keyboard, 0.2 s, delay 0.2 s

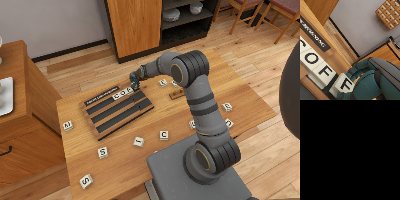R -81 741 596, 0 100 0, -57 0 82, 31, tips 13 16 104, 20 60 105, 5 60 105. Base. Camera 794, 0 84 55, 100 0 0

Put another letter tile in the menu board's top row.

> a1 f5 s1 x15
